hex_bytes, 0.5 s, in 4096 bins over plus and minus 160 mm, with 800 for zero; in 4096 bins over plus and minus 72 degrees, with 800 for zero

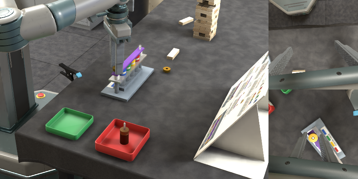R -40 732 1266, 0 100 0, -35 0 94, 37. L 26 692 1731, 0 100 0, 34 0 94, 128. Camera 843, 1 54 84, 100 -2 0

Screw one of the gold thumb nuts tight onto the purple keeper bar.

8068028017FE800850FFF800800800800800800000
